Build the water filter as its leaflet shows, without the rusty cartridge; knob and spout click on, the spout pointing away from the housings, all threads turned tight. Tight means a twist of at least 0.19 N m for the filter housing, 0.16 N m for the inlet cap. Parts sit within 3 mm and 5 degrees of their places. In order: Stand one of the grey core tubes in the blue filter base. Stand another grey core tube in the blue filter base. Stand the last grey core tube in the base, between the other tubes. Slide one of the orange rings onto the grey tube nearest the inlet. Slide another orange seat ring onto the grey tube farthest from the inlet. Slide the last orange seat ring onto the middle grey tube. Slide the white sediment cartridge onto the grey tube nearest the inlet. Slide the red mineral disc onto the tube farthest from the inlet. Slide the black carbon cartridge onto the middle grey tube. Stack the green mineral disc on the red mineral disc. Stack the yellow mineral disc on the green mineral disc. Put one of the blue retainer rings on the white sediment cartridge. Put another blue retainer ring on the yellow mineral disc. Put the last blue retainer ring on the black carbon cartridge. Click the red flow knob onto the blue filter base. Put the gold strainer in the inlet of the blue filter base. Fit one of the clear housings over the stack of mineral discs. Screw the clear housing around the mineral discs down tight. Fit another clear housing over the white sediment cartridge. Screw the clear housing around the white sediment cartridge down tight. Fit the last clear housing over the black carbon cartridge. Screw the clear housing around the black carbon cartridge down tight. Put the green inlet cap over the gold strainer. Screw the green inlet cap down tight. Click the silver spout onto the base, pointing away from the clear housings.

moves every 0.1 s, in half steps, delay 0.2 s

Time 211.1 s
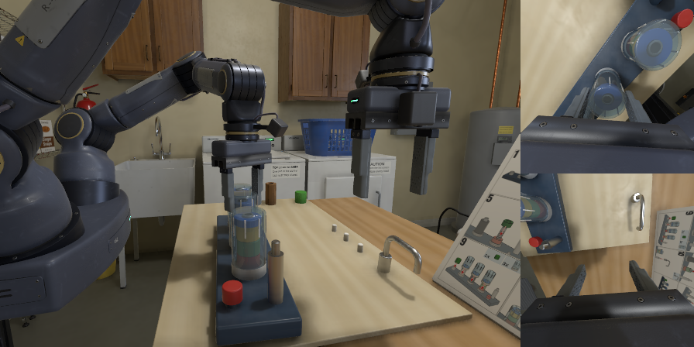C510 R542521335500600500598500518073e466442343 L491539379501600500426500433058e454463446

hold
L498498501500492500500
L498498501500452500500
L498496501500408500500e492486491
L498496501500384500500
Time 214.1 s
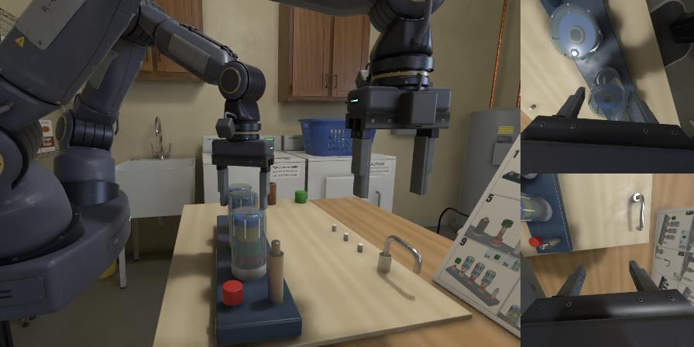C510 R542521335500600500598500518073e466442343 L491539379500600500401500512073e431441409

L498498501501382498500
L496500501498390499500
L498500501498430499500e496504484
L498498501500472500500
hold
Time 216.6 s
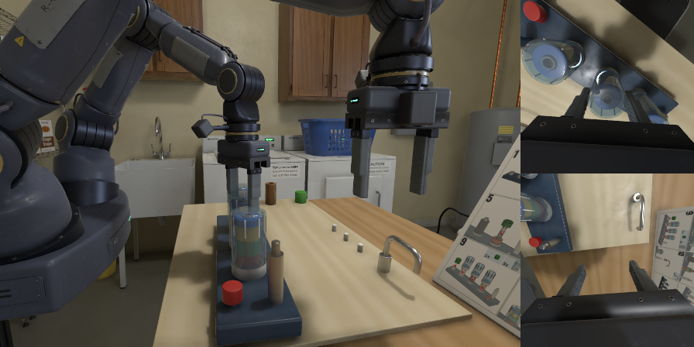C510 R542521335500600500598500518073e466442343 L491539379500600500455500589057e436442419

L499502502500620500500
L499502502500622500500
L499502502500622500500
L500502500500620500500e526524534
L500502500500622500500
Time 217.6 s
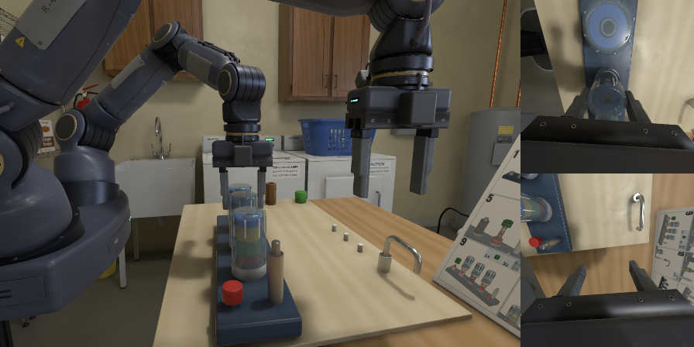C510 R542521335500600500598500518073e466442343 L491539379500600500599500487057e446450435

L498502499500620500500
L498502499500622500500
L498502501500624500500
L498502501500620500500e521532523
L498502501500618500500
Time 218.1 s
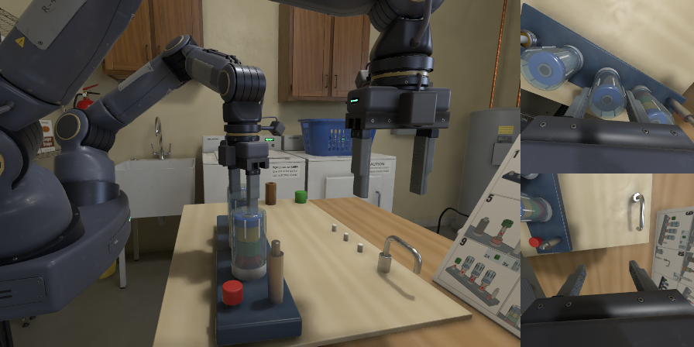C510 R542521335500600500598500518073e466442343 L491539379500600500534500406057e450456441

L498502501500622500500
L498502501500622500500
L498502501500612500500
L498500501500570500500
L498500501500528500500
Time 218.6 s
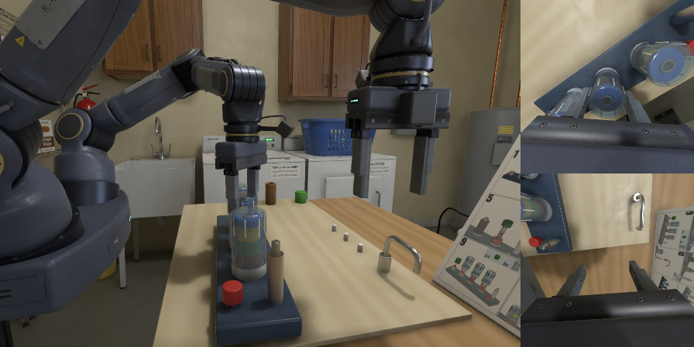C510 R542521335500600500598500518073e466442342 L491540379500600500435500424057e454463445

hold
hold
L498500501500500500515
hold
hold
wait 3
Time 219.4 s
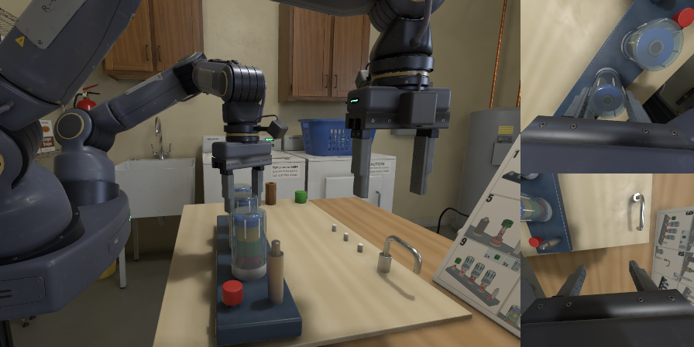C510 R542521335500600500598500518073e466442343 L491540379500600500426500433062e454463445

L498498501500492500500
L498498501500452500500
L498498501500410500500e494486492
L498498501500388500500
L498498501500386500500
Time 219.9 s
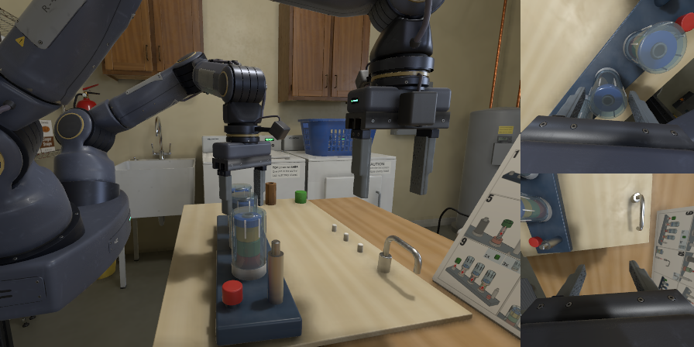C510 R542521335500600500598500518073e466442343 L492540379500600500443500418072e453462444

L498496501501384498500
L498498501501384498500
L498498501498386499500
L496498501498386499500e488484484
L498498501500384500500
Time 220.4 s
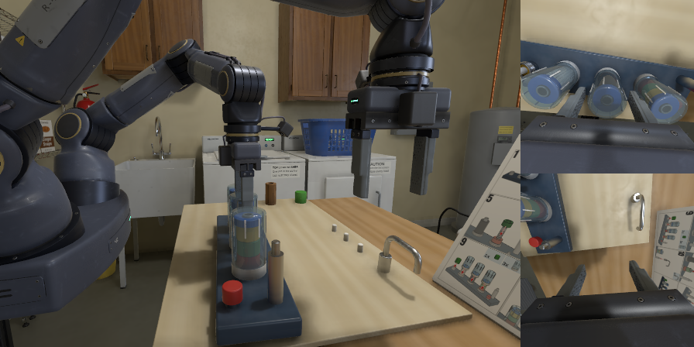C510 R542521335500600500598500518073e466442343 L491540379500600500542500409072e449455440

L498498501500382500500
L498498501500384500500
L498498501500384500500
L498498499500384500500
L498498501500384500500
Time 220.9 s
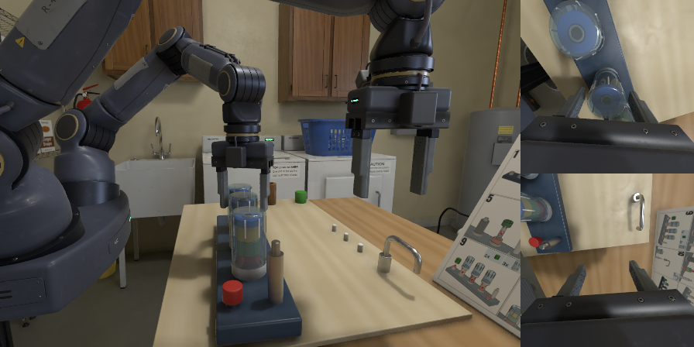C510 R542521335500600500598500518073e466442343 L491540379500600500600500491072e445450434

L498498501498384499500
L498498501498382499500
L498500501500384500500
L498498501500382500500
L498498501500386500500e488490476
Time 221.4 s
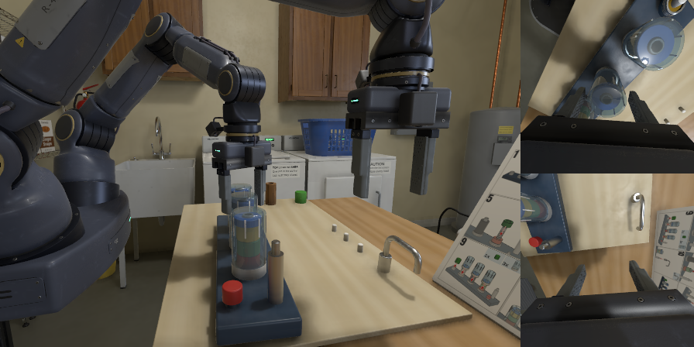C510 R542521335500600500598500518073e466442343 L491540379500600500557500582072e440445427

L496498501500384500500
L498500501500382500500
L498498501498382499500
L498498501498384499500
L498498501500384500500
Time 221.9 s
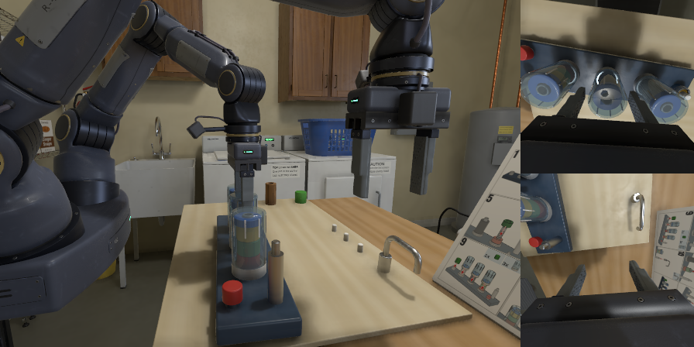C510 R542521335500600500598500518073e466442343 L492540379500600500457500590072e436442419

L498498501500384500500
L498498501500384500500
L497500503500384500500
L496500501500384500500
L498498501500384500500
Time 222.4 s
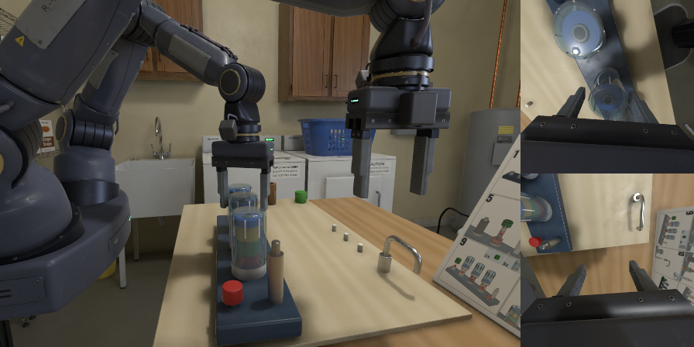C510 R542521335500600500598500518073e466442343 L492540379500600500402500519072e432441412

L498498501500390500500
L498498501501430498500
L498500501501472498500
L498498501
hold
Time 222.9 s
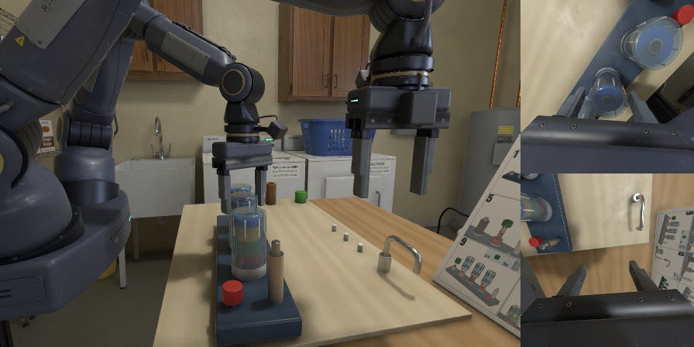C510 R542521335500600500598500518073e466442343 L491540379500600500427500431072e427441402

hold
hold
L498498501500500500480
hold
hold
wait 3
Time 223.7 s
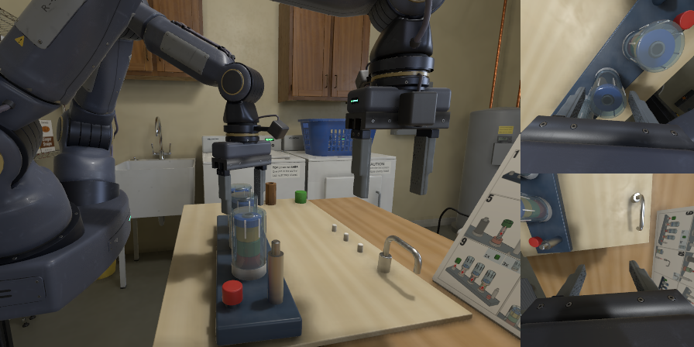C510 R542521335500600500598500518073e466442343 L491540379500600500428500431061e427442402

hold
hold
L498500501500526500500
L498500501500570500500
L498500501500602500500
L498502501500612500500
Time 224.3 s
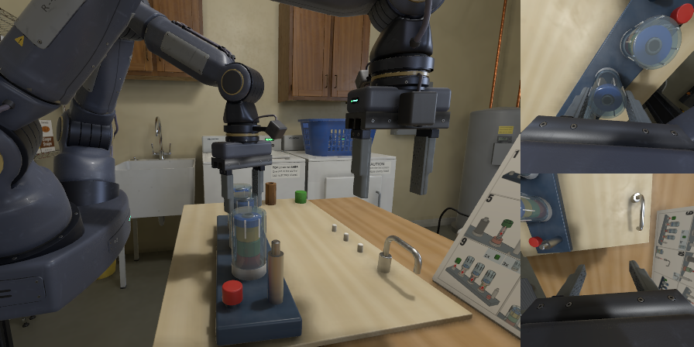C510 R542521335500600500598500518073e466442343 L491540379500600500414500449057e428441404

L497502503500612500500
L497502503500616500500
L499502502500614500500
L499502502500614500500
L499502502500616500500e525510543
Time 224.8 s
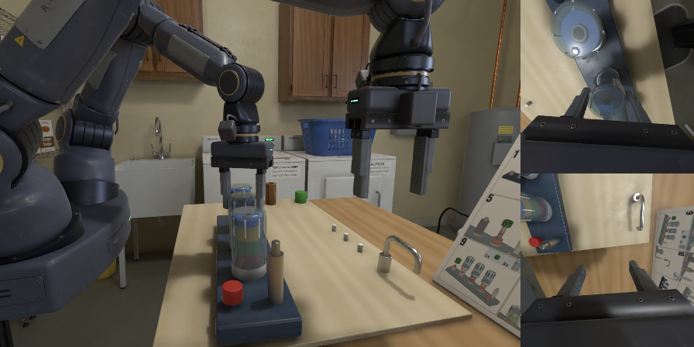C510 R542521335500600500598500518073e466442343 L491540379500600500412500547057e433441414

L499502502500614500500
L499502502500616500500
L499502502500614500500
L499502502500616500500
L499502502500616500500
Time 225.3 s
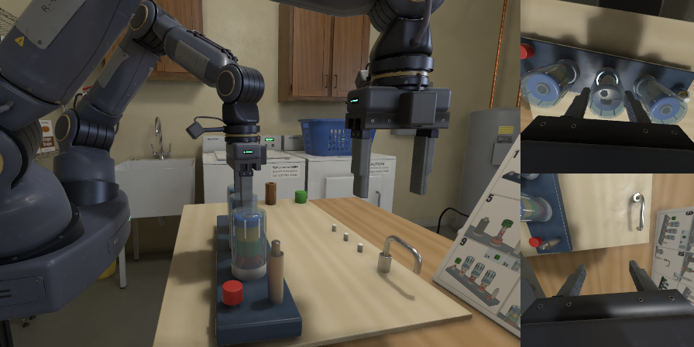C510 R542521335500600500598500518073e466442343 L491540379501600500495500600057e438443423

L499502502500614500500
L499502502500612500500
L499502502502614501500
L500502500502614501500
L500502500500614500500
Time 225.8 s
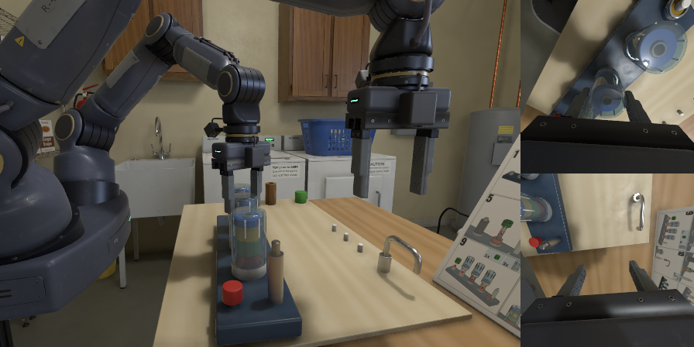C510 R542521335500600500598500518073e466442343 L491540379500600500584500554057e443447431

L500502500501614498500
L498502499501616498500
L498502499500614500500
L498502499498616499500e521528527
L498502499498616499500
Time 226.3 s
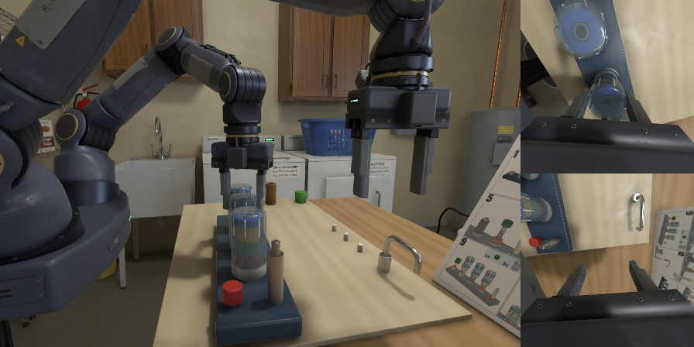C510 R542521335500600500598500518073e466442343 L491540379500600500590500456057e447452437

L498502501498614499500
L498502501500614500500
L498502501500616500500
L498502501500616500500
L498502501500608500500e515530519
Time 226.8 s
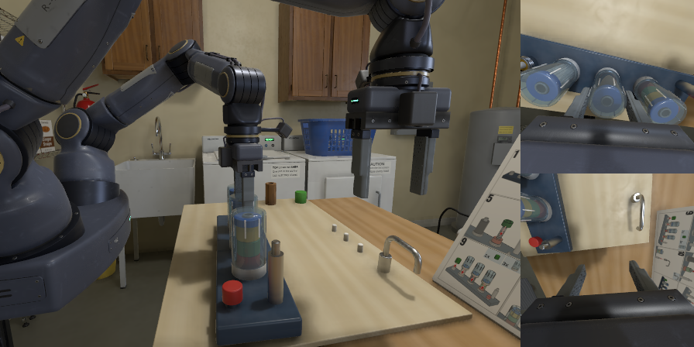C510 R542521335500600500598500518073e466442343 L491540379500600500508500400057e452458442

L498502501500594500500
L498500501500580500500
L498500501500570500500
L497500503500552500500
L497500503500528500500
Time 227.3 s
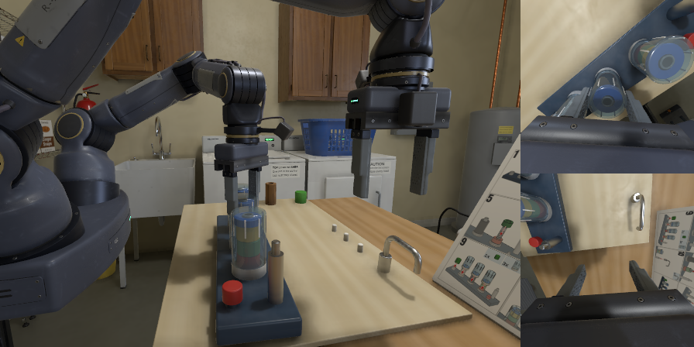C510 R542521335500600500598500518073e466442343 L492540379500600500435500424057e454463445

L497500503500512500500
hold
hold
R498498501500500500464 L497500503500504500515
hold
hold
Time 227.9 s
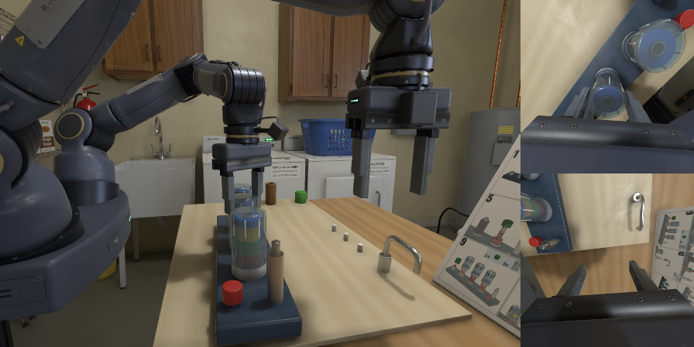C510 R542521335500600500598500518073e466442343 L491540379500600500427500432058e454464446

hold
hold
hold
hold
hold
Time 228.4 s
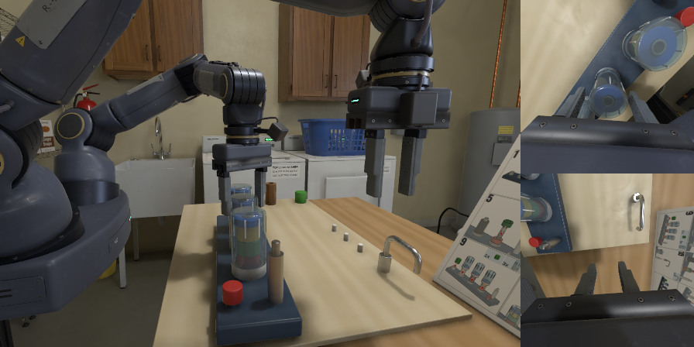C510 R542521335500600500598500518037e466442342 L491540379500600500426500433073e454464446

hold
L498494501
L498470501
L498438501
L498406506500494500500
L502386515502486501500
L512398539501466502500e476468510
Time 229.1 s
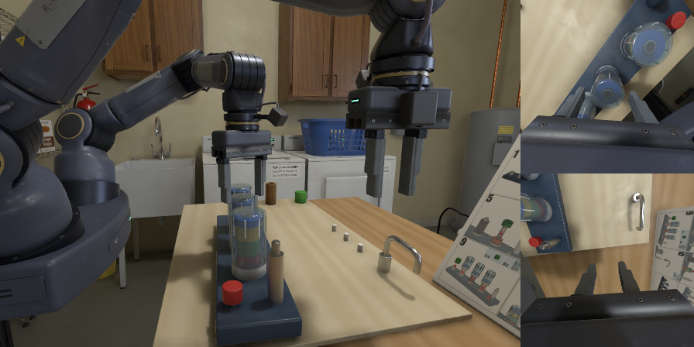C510 R542521335500600500598500518037e466442342 L492529379500600500427500432073e452459446

R500500506 L520422560503446505500e480478519
R513508529 L526462578503430505500e486488527
R525520557502500501500 L529492587503422505500
R541532589506500502500 L530516592502418507500
R551540606506500502500 L531526588502420509500
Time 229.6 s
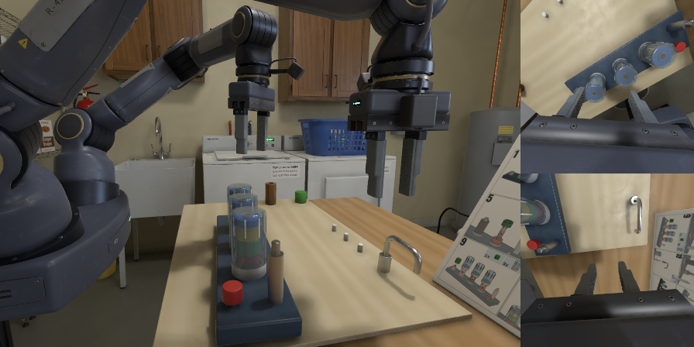C510 R545523341500600501598500518037e469445345 L497513394497600501468500405073e446453452

R555546612506500502500 L532528584500420508500
R551548604506500500500 L530528584500422506500
R535554574506500500500 L530528585498420506500
R518554540 L530530584498420506500
R506536514 L532530584496420505500
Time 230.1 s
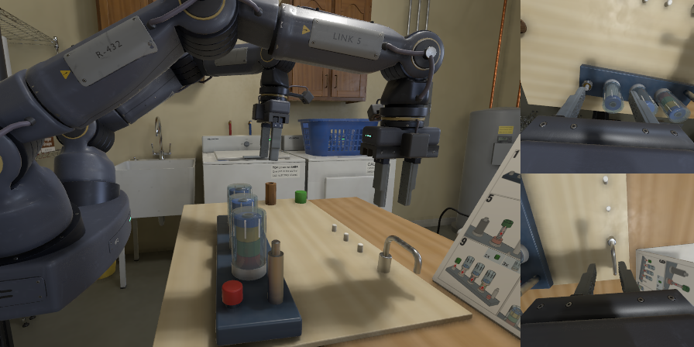C510 R558536366498600506598501518037e481464355 L506520417490599496539500408073e445455461

L531530582496422505500
L533528582495422505500
L533528582495420503500
L535530583493420502500
L535530583493422502500e501530534
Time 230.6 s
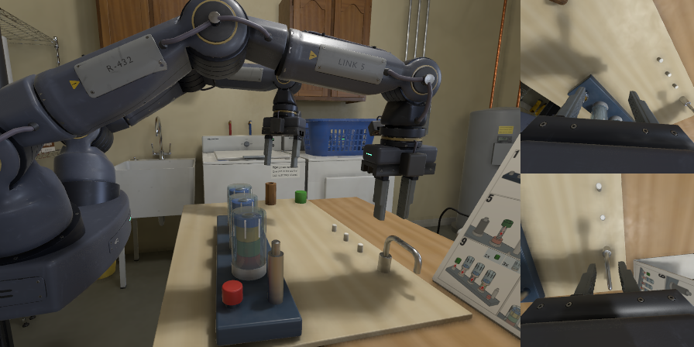C510 R559541368499600507598500518037e483467356 L515528438493599485590500457073e444460469

L535528581494422500500e501530532
L537528581494422498500
L536530585494420498500
L536530585494420498500
L538528586495420496500
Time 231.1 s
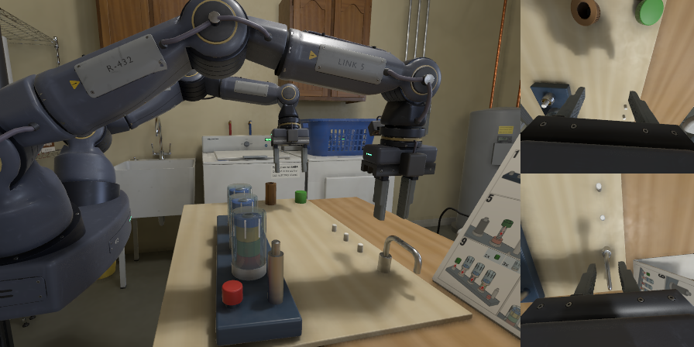C510 R559540368499600507598500518037e483467356 L525536460506597478596500526073e444466477

L538528586495420495500
L536532585495422495500
L533536582495426495500
L523542557497450495500
L512546530499472498500
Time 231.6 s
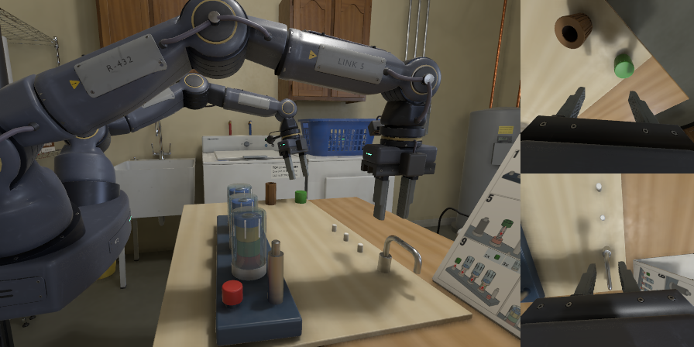C510 R559540368499600507598500518037e483467356 L535545482524596484556500583073e445472481

L504532509501488498500
L499510502
R496498499
hold
hold
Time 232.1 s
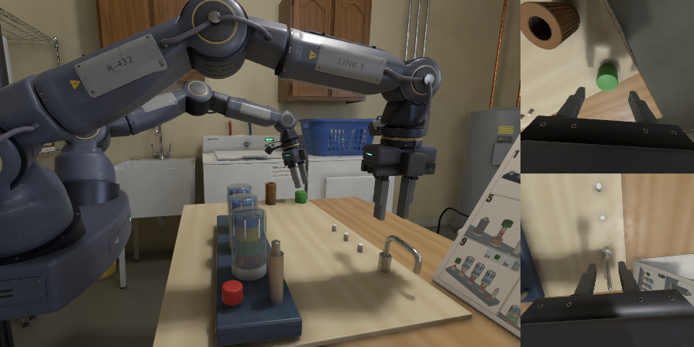C510 R559540368499600507598500518037e483467356 L537552487527595487544500590073e446476482

hold
hold
L497496495
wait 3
L498520501500500500487
L496540501
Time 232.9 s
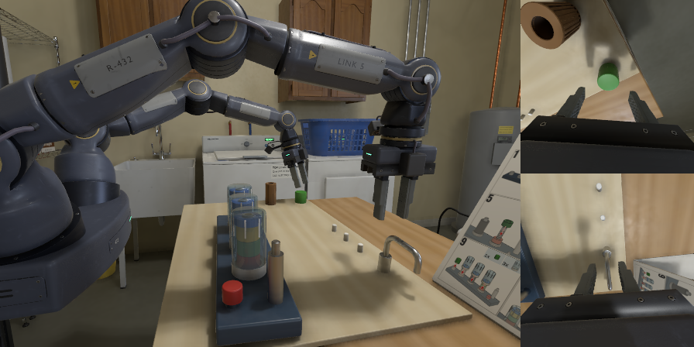C510 R559540368499600507598500518037e483467356 L537551486527595487544500590073e446475482

L496550501
L498540499
L498524499
hold
hold
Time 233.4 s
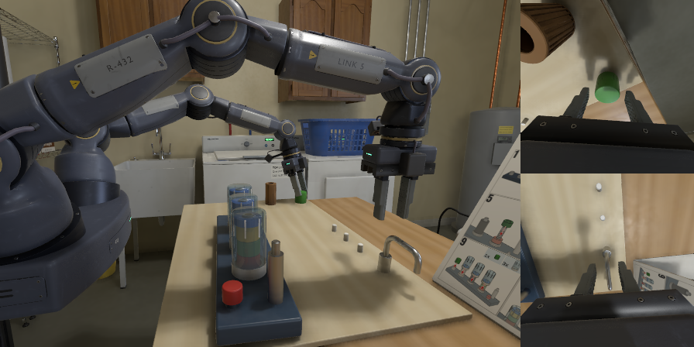C510 R559541368499600507598500518037e483467356 L537561486527595487544500590060e447480482

hold
L496498499500500500460
L496498499500500500460
L498498499500500500460
hold
L499498498500500500460
L496498499500500500460
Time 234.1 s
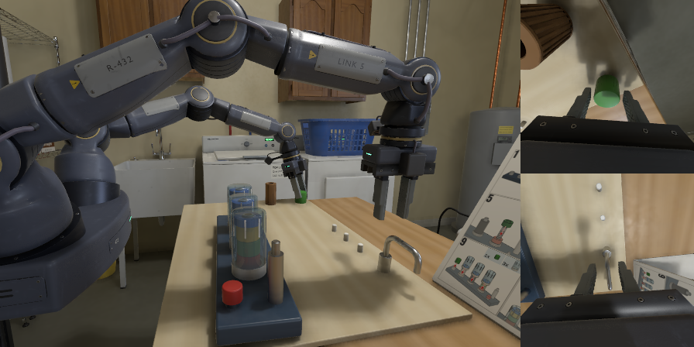C510 R559540368499600507598500518037e483467356 L537562486527595487544500590041e447481482

L496498499
hold
L497484497
L492458491
L477442471500502500500
L451448440500506500500
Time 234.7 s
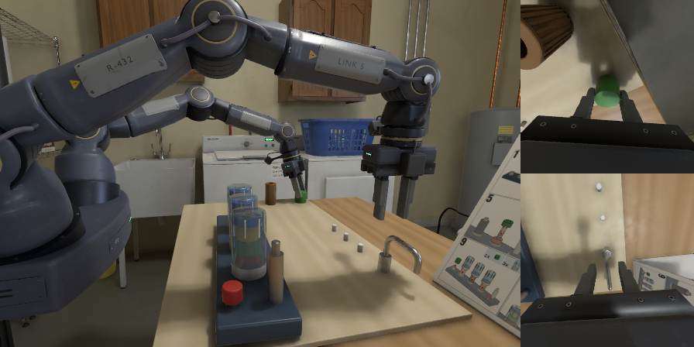C510 R559541368499600506598500518037e483467356 L536560486527595487544500590040e446478482

L431460416500508500500e454418501
L420464402500508500500e452420495
L418466395500508500500
L416466395499510502500
L417466397499510502500
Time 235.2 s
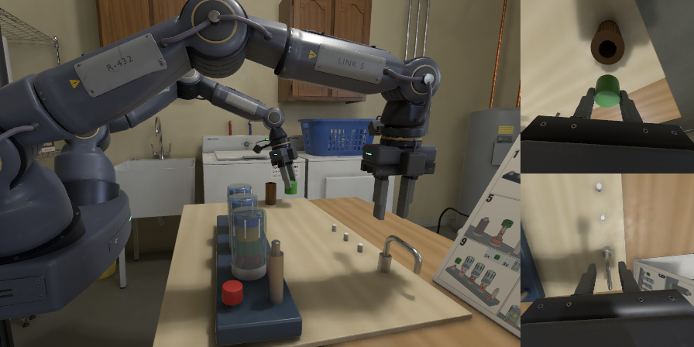C510 R559540368499600507598500518037e483467356 L522548468527595486549499587040e434456481

L416466395499510502500
L417468397499508502500
L417468397499508502500
L418470400500508500500
L424472403498508499500
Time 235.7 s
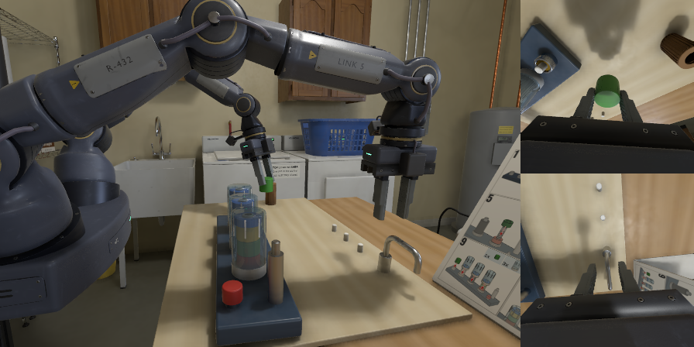C510 R559540368499600507598500518037e483467356 L500540441525596484556500583040e422440472

L438492424498508499500
L461520454
L481530478499502502500
hold
L496502499
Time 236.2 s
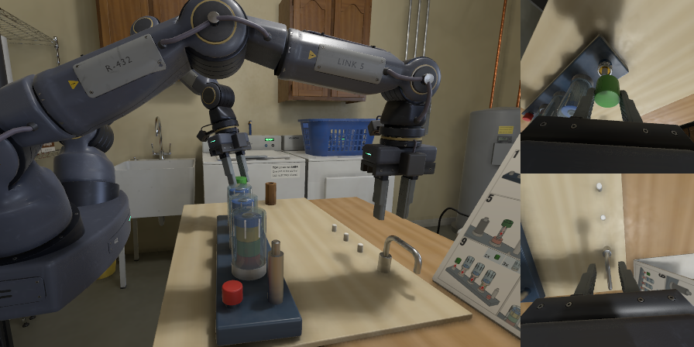C510 R559540368499600507598500518037e483468356 L485539422524595482560500580040e419435465

hold
hold
hold
hold
L499500502
hold
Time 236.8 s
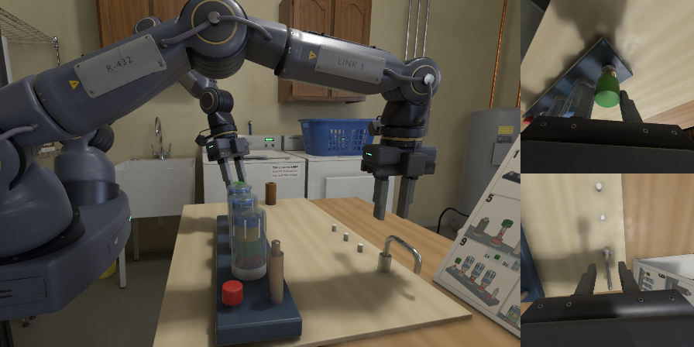C510 R559540368499600507598500518037e483468356 L485540422523596482560500580040e419435465

hold
hold
L498514499499500498500
L496528499
L496534501499500498500
L498526499
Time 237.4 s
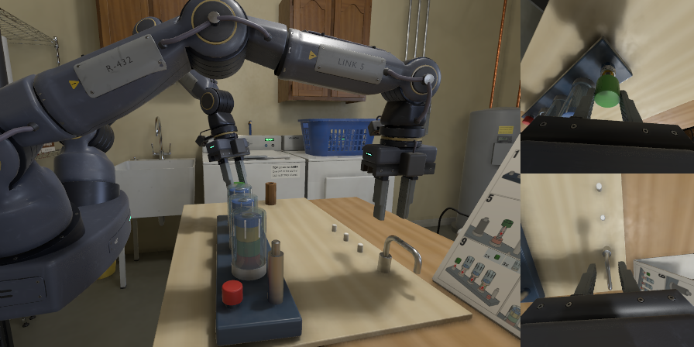C510 R559540368499600507598500518037e483468356 L485542422524595481560500580040e421436465

L498524499
L498520499
hold
hold
hold
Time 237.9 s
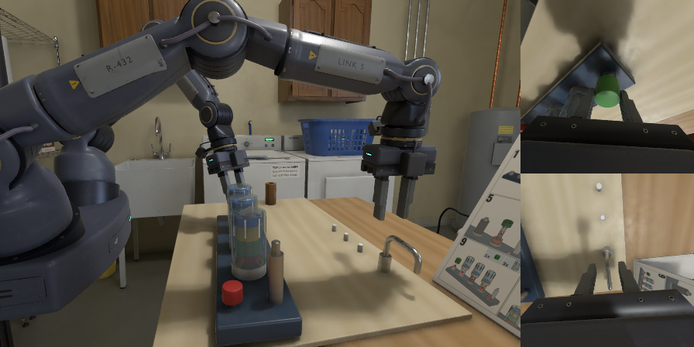C510 R559541368499600507598500518037e483467356 L485549422525595481560500580040e424438464

L498500501500500500515
hold
hold
hold
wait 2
L498500499502486501500
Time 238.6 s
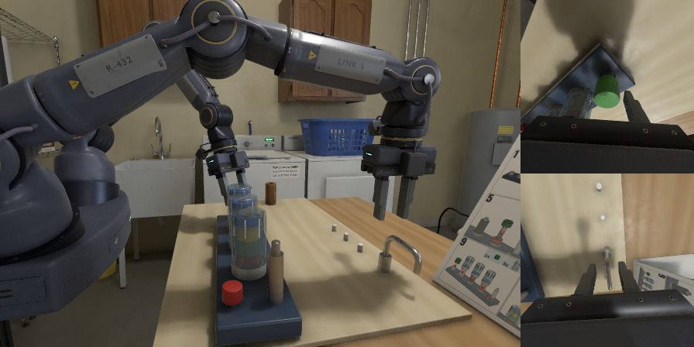C510 R559540368499600507598500518037e483468356 L485549422525595481560500580055e424438464

L499500502503458503500
L499498502503430505500
L499498504502408507500
L498498506502398509500e506486412
L498498506499394510500
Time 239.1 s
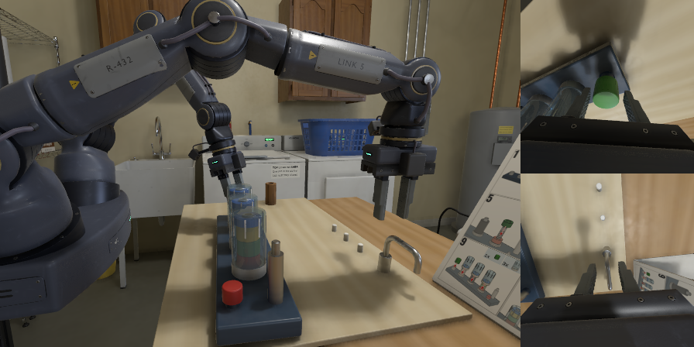C510 R559540368499600507598500518037e483467356 L485549423527596494520500598055e424433450

L496500507497394510500
L495500505497392510500
L493500502496396507500
L494500500494394507500
L494500500493396504500
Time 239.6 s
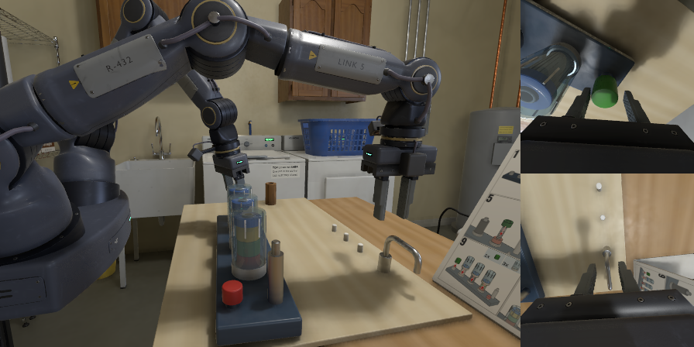C510 R559541368499600507598500518037e483468356 L485549424514598513431500573055e427433433

L494498498491396504500
L494498498489396501500
L496500499490396499500
L497500497490394497500
L497500495490394497500
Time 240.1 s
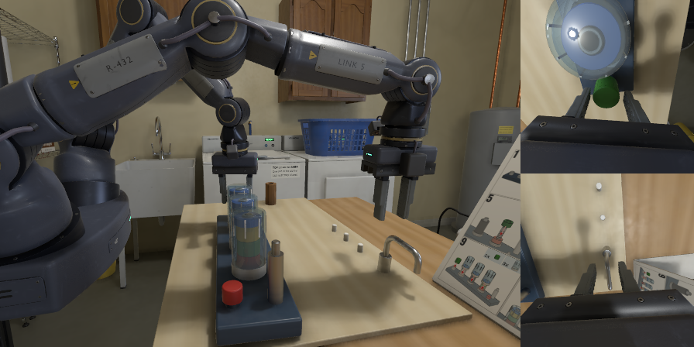C510 R559541368499600507598500518037e483467356 L484549424499599510401500487055e429435425

L499498498493396496500
L501500498493398494500
L501500498494406492500
L499498498496420493500
L498498499499448496500
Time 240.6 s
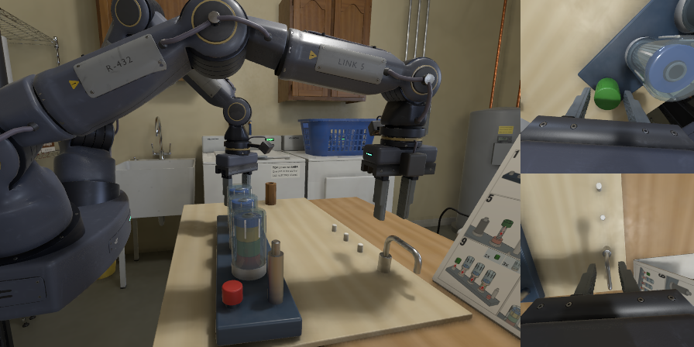C510 R559541368499600507598500518037e483467356 L484550423498600501452500412055e428436418

L498500499501476498500
hold
L498498501
hold
hold
hold
